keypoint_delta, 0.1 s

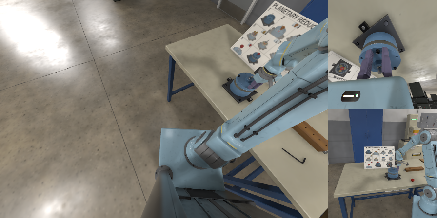R 460 465 355, 0 100 1, -99 0 -12, 21. Camera 1428, 0 90 43, 100 0 0

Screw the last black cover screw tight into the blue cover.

R502499496494501518508501483
